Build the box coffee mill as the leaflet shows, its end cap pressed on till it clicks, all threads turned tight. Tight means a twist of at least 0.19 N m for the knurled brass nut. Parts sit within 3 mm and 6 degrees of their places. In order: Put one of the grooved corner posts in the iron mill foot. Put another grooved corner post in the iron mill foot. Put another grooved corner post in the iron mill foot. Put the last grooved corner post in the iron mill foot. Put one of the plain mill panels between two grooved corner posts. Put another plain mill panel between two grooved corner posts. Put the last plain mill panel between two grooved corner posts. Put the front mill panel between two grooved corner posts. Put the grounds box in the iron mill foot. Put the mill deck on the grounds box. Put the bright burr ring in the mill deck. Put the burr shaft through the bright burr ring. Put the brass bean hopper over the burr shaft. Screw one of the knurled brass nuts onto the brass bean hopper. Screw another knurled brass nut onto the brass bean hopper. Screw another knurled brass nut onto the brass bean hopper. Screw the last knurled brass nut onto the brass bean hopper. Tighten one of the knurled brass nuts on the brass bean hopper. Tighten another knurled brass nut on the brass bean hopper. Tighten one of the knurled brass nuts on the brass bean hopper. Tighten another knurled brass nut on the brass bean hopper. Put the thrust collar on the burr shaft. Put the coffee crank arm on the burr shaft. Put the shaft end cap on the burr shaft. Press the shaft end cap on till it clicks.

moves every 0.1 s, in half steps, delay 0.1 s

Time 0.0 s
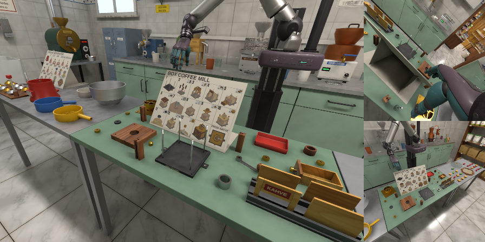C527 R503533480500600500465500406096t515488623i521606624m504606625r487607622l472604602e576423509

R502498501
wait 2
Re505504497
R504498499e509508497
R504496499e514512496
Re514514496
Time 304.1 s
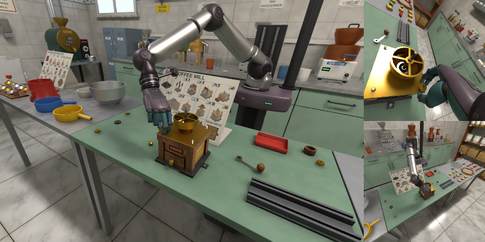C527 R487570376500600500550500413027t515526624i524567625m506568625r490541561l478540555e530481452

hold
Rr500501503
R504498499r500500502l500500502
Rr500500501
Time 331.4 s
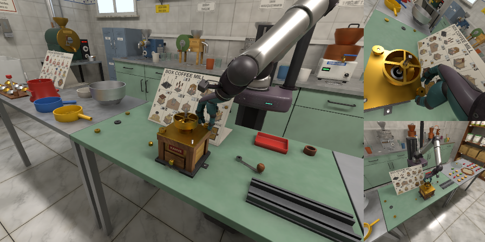C527 R525570389500600500454500589040t517516625i524571625m507571625r490541566l478539559e602471407

R472500516t500508499
R477500526t500509499
R485500533t499510499
R497500537t497511499
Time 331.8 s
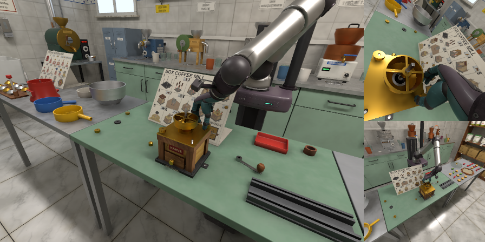C527 R521571392500600500455500589038t521518625i524571625m507571625r490541566l478539559e600471407

R508500534t494509499
R519500527t493506499
R527498515t494501499
R528498503t496498500
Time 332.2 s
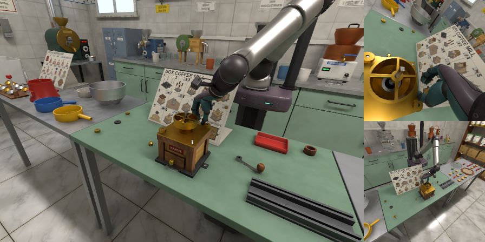C527 R523571396500600500455500589027t515529623i524571625m507571625r490541566l478539559e602469409

R528500492t497495500
R523500482t500494501
R514500475t501493501
R503500470t502492501
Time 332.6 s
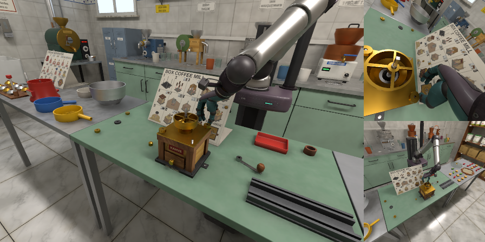C527 R527571394500600500455500589031t512525623i524571625m507571625r490541566l478539559e604469409

R490500472t503493501
R479500479t505493501
R472498489t507496501
R468498500t507499501
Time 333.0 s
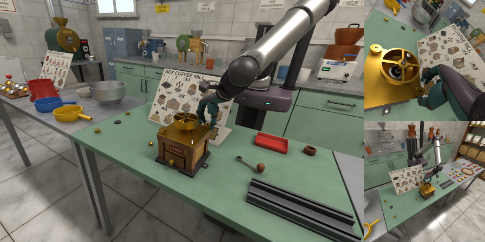C527 R525571389500600500454500589041t513516625i524571625m507571625r490541566l478539559e603471407

R470498514t505502500
R476498524t503505500
R483498532t502507499
R495498536t499509499
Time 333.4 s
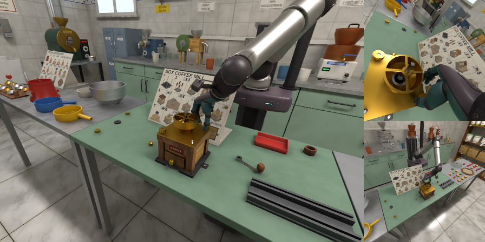C527 R521571392500600500454500589043t520513625i524571625m507571625r490541566l478539559e600471406

R506500535t497511499
R517500526t494508499
R527500519t492507499
R532500506t490503500
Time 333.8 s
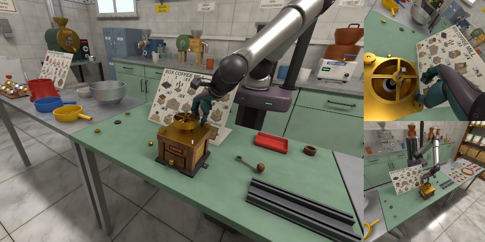C527 R522570396500600500455500589029t520527623i524571625m507571625r490541566l478539559e602469408

R532500491t492498500
R525500481t494496501
R517500474t497493501
R503500472t500492501
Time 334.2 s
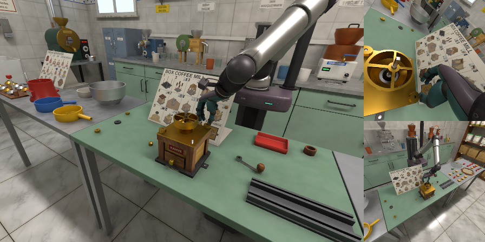C527 R527571394500600500455500589030t510526624i524571625m507571625r490541566l478539559e604469409

R490500472t502493501
R479500479t504495501
R474498490t506497501
R470498503t507500500
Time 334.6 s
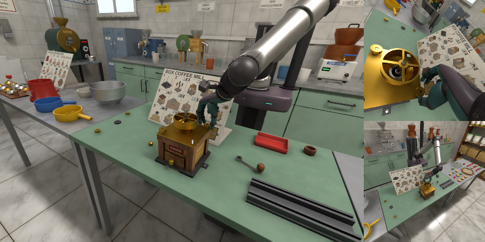C527 R525571389500600500454500589040t511516625i524571625m507571625r490541566l478539559e603471406

R470498516t506503500
R476498524t506506500
R483498532t505509499
R492498537t502512499
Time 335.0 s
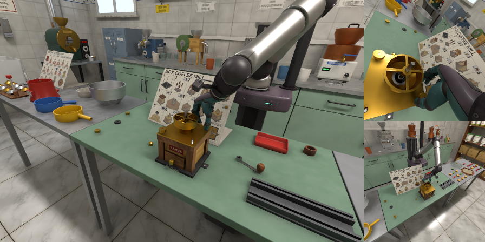C527 R521571391500600500454500589044t519512625i524571625m507571625r490541566l478539559e600471406

R505500537t499513499
R516500530t495512499
R527500519t493508499
R531500508t491503499
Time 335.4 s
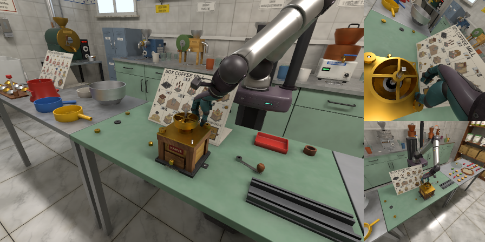C527 R523571396500600500455500589028t520528623i524571625m507571625r490541566l478539559e602469408

R532500493t492498500
R524500483t494495501
R515500473t497493501
R503500472t499492501
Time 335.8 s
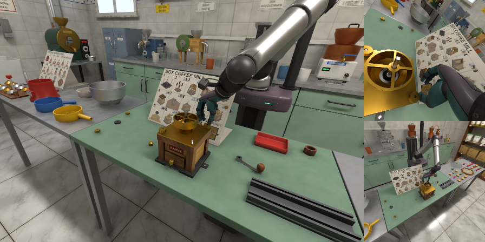C527 R527571394500600500455500589028t511528623i524571625m507571625r490541566l478539559e604469409

R490500472t501491501
R486498479t504492501
R487498489t506494501
Rt508498501
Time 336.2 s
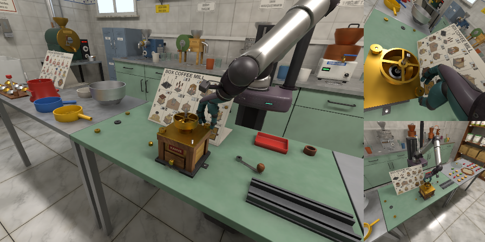C527 R526571389500600500454500589039t512517624i524571625m507571625r490541566l478539559e603471407

hold
Rt505502500
Rt503504500
Rt502505500
R497500503t501506500
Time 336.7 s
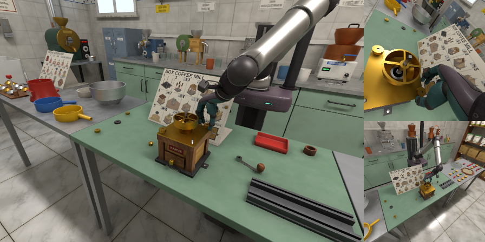C527 R526571389500600500454500589040t516516625i524571625m507571625r490541566l478539559e603471407

R489500503t501506500
R480500504t500507499
R474498510t501508499
R472498521t501509499
R478498531t501511499
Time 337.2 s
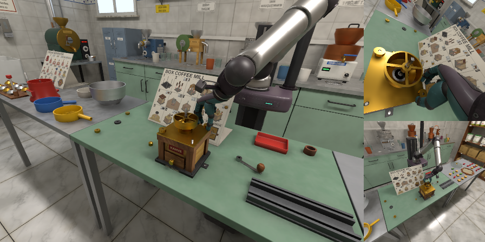C527 R523571389500600500454500589041t516515625i524571625m507571625r490541566l478539559e601471406

R488498536t499512499
R501498536t496512498
R513500531t494508499
R522500522t494504499
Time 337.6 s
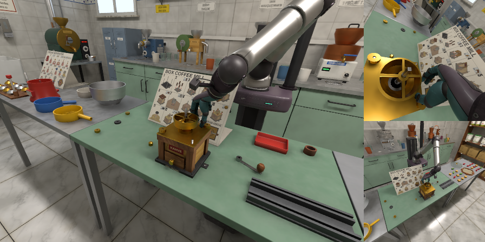C527 R521571395500600500455500589030t518527624i524571625m507571625r490541566l478539559e601470408

R528500511t496499500
R528498496t499495501
R527500488t501494501
R517500478
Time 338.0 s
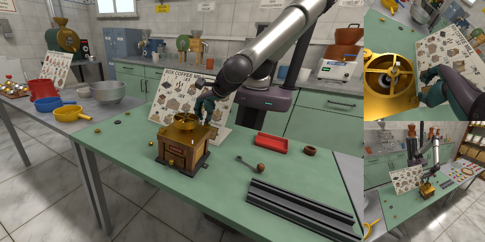C527 R526571396500600500455500589029t514528624i524571625m507571625r490541566l478539559e604468409

R509500471t502493501
R496500467t502492501
R486500472t504492501
R474498481t505493501
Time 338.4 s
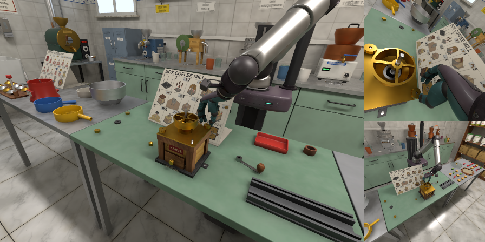C527 R527571391500600500454500589033t511523624i524571625m507571625r490541566l478539559e604470407

R469498492t507497501
R468498507
R471500520t505505500e479498502
R480500529t502507499
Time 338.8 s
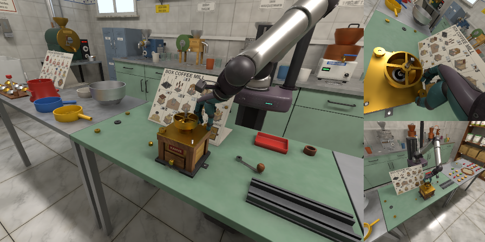C527 R523571390500600500454500589042t517514625i524571625m507571625r490541566l478539559e601471406

R489500534t500509499
R502498534t498511499
R511498531t495510499
R522498524t493508499
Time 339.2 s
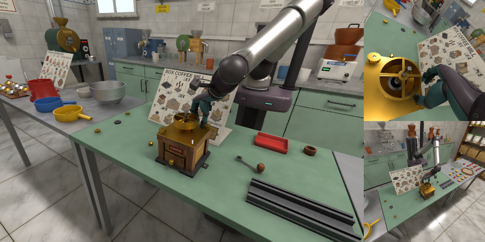C527 R521571394500600500455500589036t523521625i524571625m507571625r490541566l478539559e600469408

R529500514t491504499
R530500499t493500500
R527500488t495498500
R517498478t498496500
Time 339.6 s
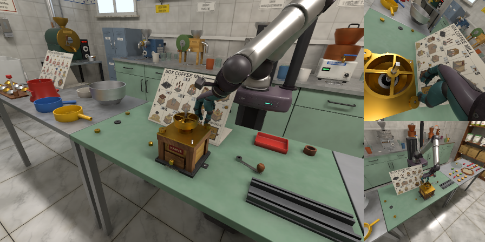C527 R526571396500600500455500589028t514528623i524571625m507571625r490541566l478539559e603468409

R509500471t500494501
R496500472t502494501
R488500473t504494501
R485500482t506494501
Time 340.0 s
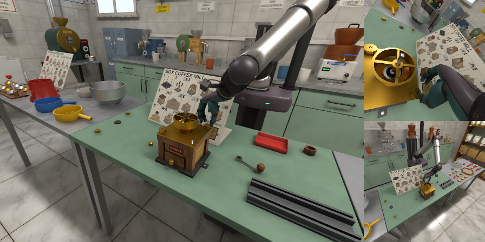C527 R527571391500600500454500589032t509524623i524571625m507571625r490541566l478539559e604470408

Rt509496501
Rt509499501
Rt507502500
R499498504t505505500
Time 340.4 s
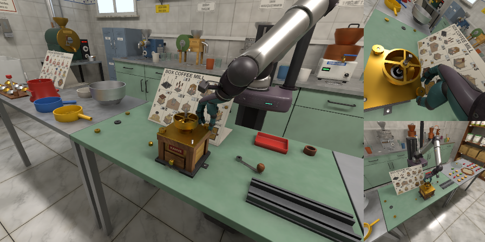C527 R526571389500600500454500589040t515516625i524571625m507571625r490541566l478539559e603471407

R497498503t504506500
R489498503t503507500
R477498505t502508499
R471498512t501509499
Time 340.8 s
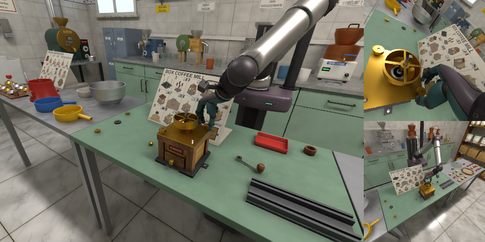C527 R525571389500600500454500589039t518517625i524571625m507571625r490541566l478539559e602471407

R472500521t500510499
R480498531t499511499
R488500538t498513498
R500498538t496513498
